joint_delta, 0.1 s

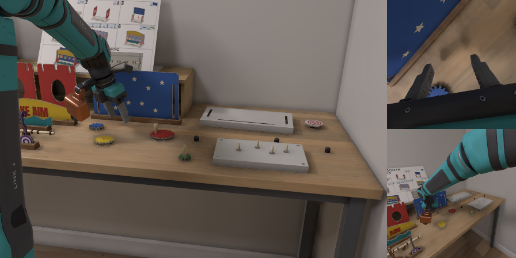R joints -18 6 110 -17 50 -131, 721 162 818, 31 -13 -94, -37 -93 0, 64. Camera -252 -441 1210, 88 31 -36, 34 -94 2

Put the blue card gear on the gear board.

R490491505519498460500
